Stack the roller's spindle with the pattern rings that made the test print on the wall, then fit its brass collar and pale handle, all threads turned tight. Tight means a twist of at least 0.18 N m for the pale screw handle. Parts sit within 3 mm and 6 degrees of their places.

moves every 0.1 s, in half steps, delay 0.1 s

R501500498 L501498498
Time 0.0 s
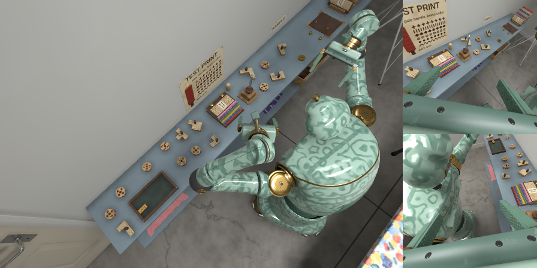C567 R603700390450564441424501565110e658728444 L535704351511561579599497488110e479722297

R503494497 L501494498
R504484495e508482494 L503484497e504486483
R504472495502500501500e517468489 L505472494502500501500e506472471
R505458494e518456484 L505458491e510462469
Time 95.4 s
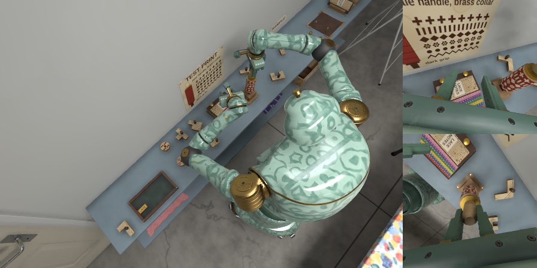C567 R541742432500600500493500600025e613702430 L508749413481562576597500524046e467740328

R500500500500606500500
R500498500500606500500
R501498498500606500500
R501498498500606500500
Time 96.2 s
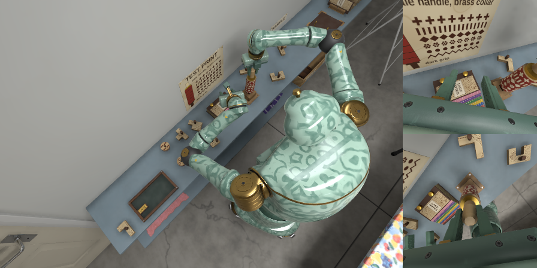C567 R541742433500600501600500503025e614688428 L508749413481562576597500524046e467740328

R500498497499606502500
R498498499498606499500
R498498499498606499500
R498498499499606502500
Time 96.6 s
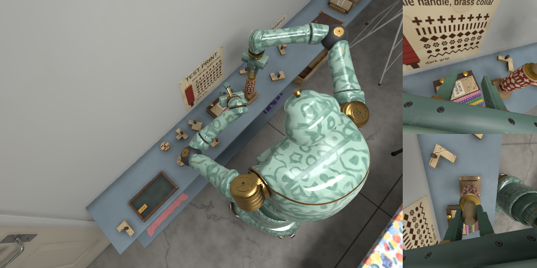C567 R541742433501600500571500430025e614682426 L508749413481562576597500524046e467740328

R501498498499604502500
R501498498500604500500e496464486
R498498499500606500500
R498498499500606500500
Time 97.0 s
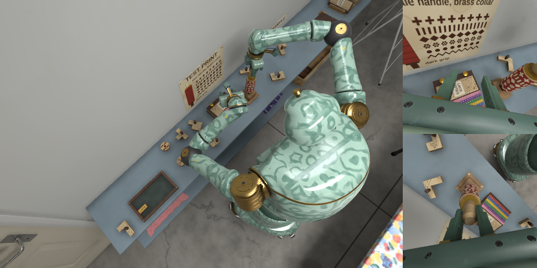C567 R541742433501600501489501401025e613674424 L508749413481562576597500524046e467740328

R500498500497606500500e495480491
R501498498497606500500e500494497
R500498497499606502500e502502501
R500498497499604502500e502502501
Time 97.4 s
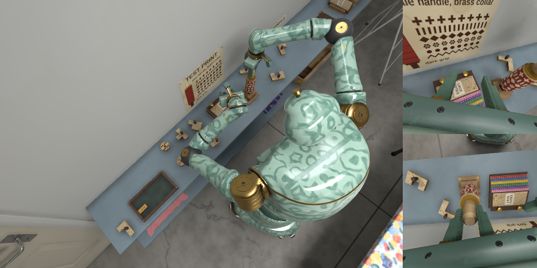C567 R542742433501600501427501432025e612672422 L508749413481562576597500524046e467740328

R500498497497606500500e503500500
R500498497497606500500e503500500
R500498497499606502500e503504503
R498498499499606502500e502502501
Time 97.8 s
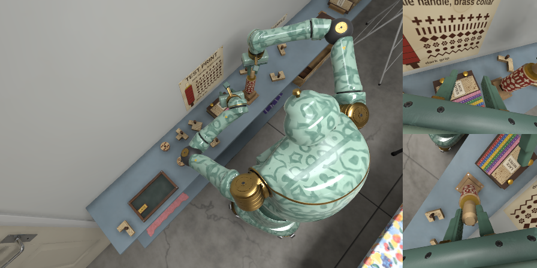C567 R542742433501600501401501515025e612672422 L508749413481562576597500524046e467740328

R498498499499606502500e500500500
R498498499499606502500
R498498499499602502500
R500498497500594503500
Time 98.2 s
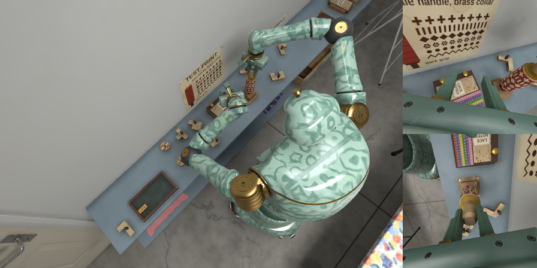C567 R541742433501600500441501580025e611669421 L508749413481562576597500524046e467740328

R500498497500580503500e480446465
R498496499499548502500
R500496500e487480484
Re495492493
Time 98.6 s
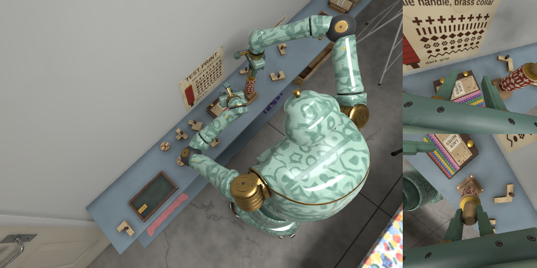C567 R541742432500600500467500594025e608661415 L508749413481562576597500524046e467740328

hold
hold
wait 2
R501494498
hold
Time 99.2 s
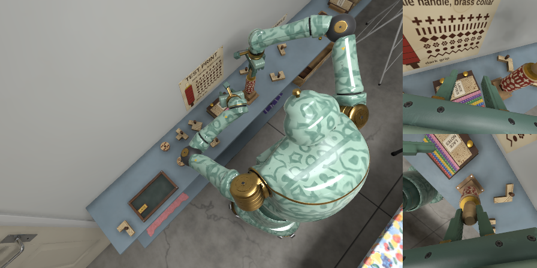C567 R541742432500600500466500594025e608661415 L508749413481562576597500524046e467740328

hold
R501496498501500498511
hold
hold
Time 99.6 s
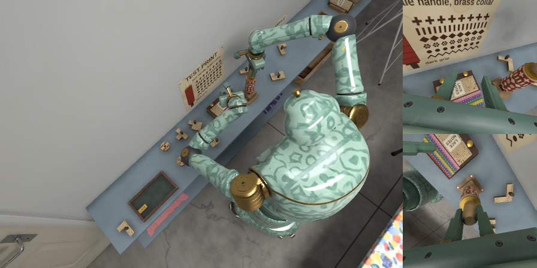C567 R541742432501600500466500594036e607661415 L508749413481562576597500524046e467740328

hold
R500500500
R498500499500472500500
R500500497500428500500e521538528
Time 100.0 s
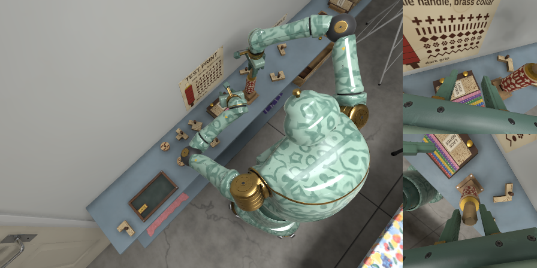C567 R541742432501600500459500591036e608661416 L508749413481562576597500524046e467740328

R503500500500402500500
R504500501502396501500
R501500498502396501500
R500500497500396500500
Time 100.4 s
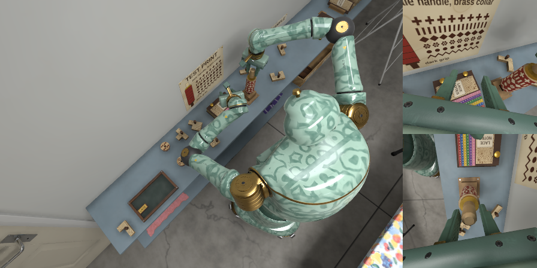C567 R541742432500600500407500536036e612671422 L508749413481562576597500524046e467740328

R501500498500394500500
R503500500500394500500
R501498498502396501500
R500498500502396501500
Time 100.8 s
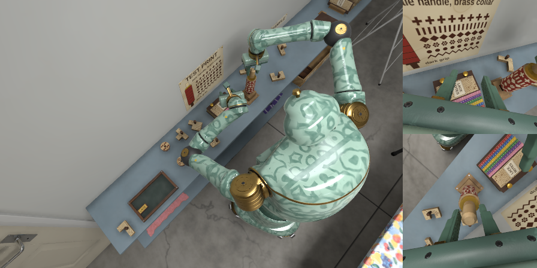C567 R541742432500600500409500458036e614679425 L508749413481562576597500524046e467740328

R501500498501394498500
R501500498501394498500
R500500500502394501500
R500500500500394500500
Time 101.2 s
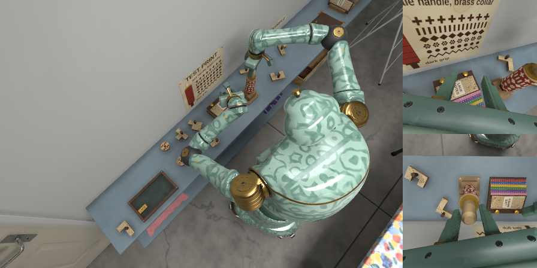C567 R541742432500600500467500405036e614686428 L508749413481562576597500524046e467740328

R501500498500394500500
R500500497500396500500
R501500498502396501500
R501498498502394501500
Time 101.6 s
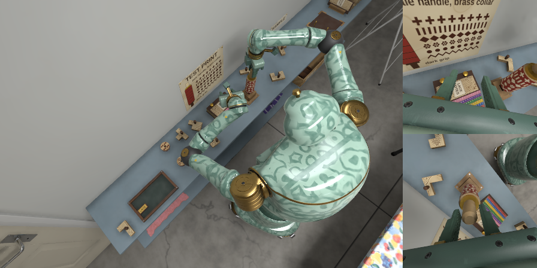C567 R541742432500600500545500411036e614693429 L508749413481562576597500524046e467740328

R501498498500394500500
R501500498500394500500
R500500500502394501500
R500500500502394501500
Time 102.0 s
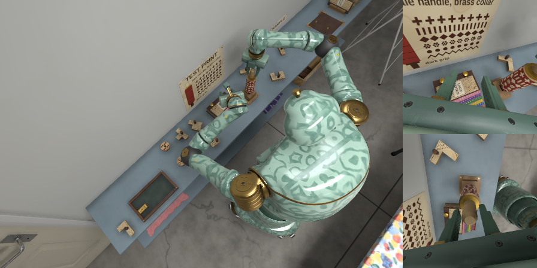C567 R541742432500600500596500472036e613700430 L508749413481562576597500524046e467740328

R501500498501396498500
R501500498500396500500
R500500497500394500500
R501500498502394501500
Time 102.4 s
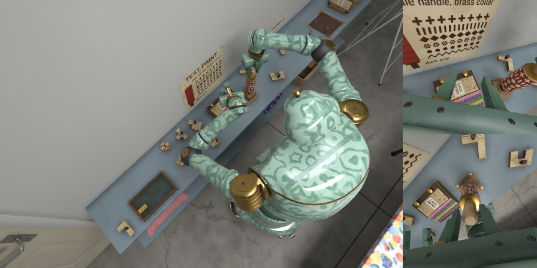C567 R541742432500600500587500549036e611707430 L508749413481562576597500524046e467740328

R501498498502394501500e496514499
R501498498500394500500e498504499
R500498500500396500500e500498500
R500500500500396500500e500500500
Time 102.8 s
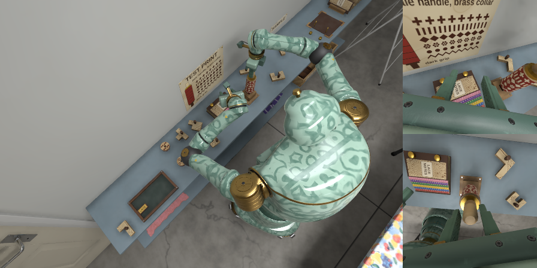C567 R541742432500600500525500597036e611709429 L508749413481562576597500524046e467740328

R501500498500394500500e500502500
R501498498500394500500
R501500498500394500500
R500500497500394500500
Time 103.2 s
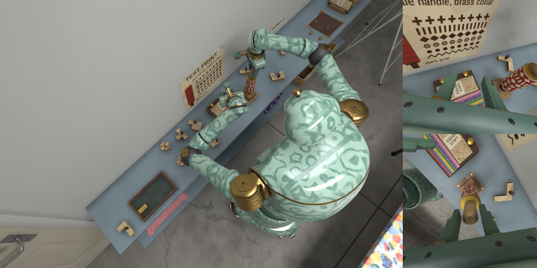C567 R542742432500600500447500585036e610712429 L508749413481562576597500524046e467740328

R498500499500422500500
R500500500500466500500
hold
R501498498
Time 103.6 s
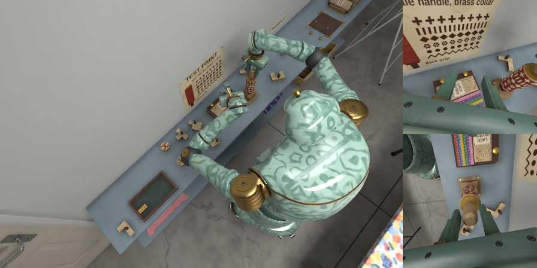C567 R541742432500600500421500561036e608715429 L508749413481562576597500524046e467740328

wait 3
R500500500
hold
R501500498
hold
hold
R500500500500500500480
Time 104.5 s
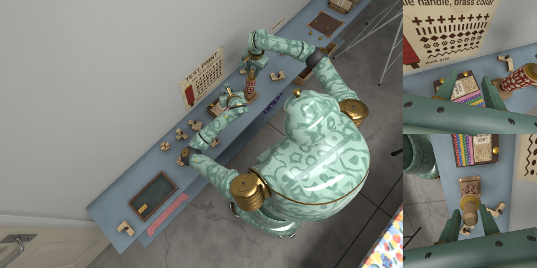C567 R541742432500600500421500562036e609715429 L508749413481562576597500524046e467740328

hold
hold
hold
R501498498500510500500
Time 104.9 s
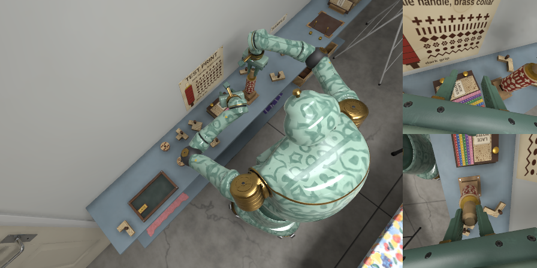C567 R541742433500600500421500562025e609715429 L508749413481562576597500524046e467740328

R501498498500548500500
R501498498500586500500
R501498498500604500500
R501498498500606500500
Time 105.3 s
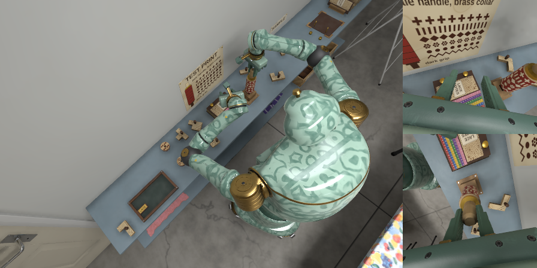C567 R541742432500600500456500590024e611710429 L508749413481562576597500524046e467740328

R501498498500606500500
R500498500498606499500
R500498500498606499500
R500498497498606499500
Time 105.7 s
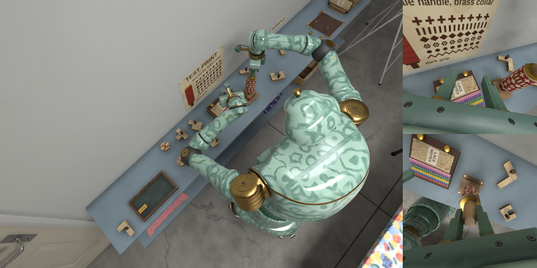C567 R541742433500600500544500590024e613702430 L508749413481562576597500524046e467740328

R500496497500604500500
R501496498498604499500
R501496498497606500500
R500496497500606500500
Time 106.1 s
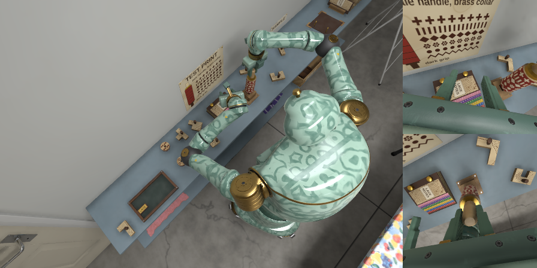C567 R541742433500600500591500540025e614695429 L508749413481562576597500524046e467740328

R500496497500606500500
R500496497497606500500
R500496497497606500500
R498496499500606500500
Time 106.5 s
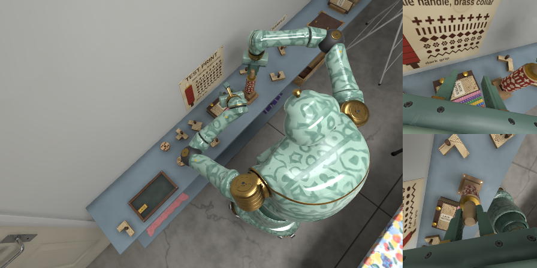C567 R541743432500600500592500462025e614688428 L508749413481562576597500524046e467740328

R498496499500606500500
R500496500500604500500
R501496498500604500500
R500496497500606500500
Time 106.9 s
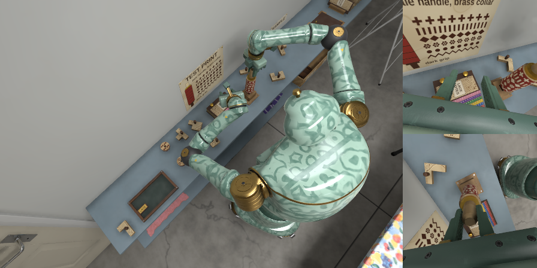C567 R541743433500600500527500404025e614681426 L508749413481562576597500524046e467740328

R500496497499606502500
R501496498497606500500
R500496497497606500500
R500496497497606500500
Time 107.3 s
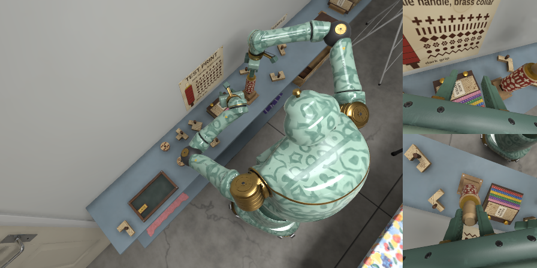C567 R541743433500600501458501409025e613674424 L508749413481562576597500524046e467740328

R500496497497606500500e495480491
R500496497497606500500e500494497
R500496497497604500500e500500500
R500496497499606502500e502508504
